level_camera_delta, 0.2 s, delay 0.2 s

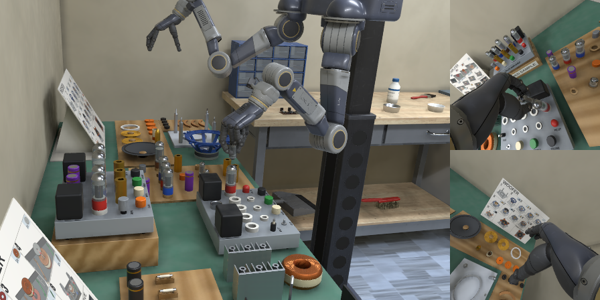R -232 220 1857, 0 100 0, -97 0 -25, 96, tips 15 -12 123, 21 106 124, 4 106 125, -13 107 122, -28 104 102. L 48 412 1207, 0 100 0, 91 0 41, 10, tips 16 -35 124, 25 -61 125, 6 -59 125, -10 -41 57, -21 -41 52. Base. Camera 595, 2 33 95, 100 -6 0

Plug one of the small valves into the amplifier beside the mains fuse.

R500500500t500500500 L549507420500500500490t501472488i496514495m499514493r499499499l500500500 B500500500
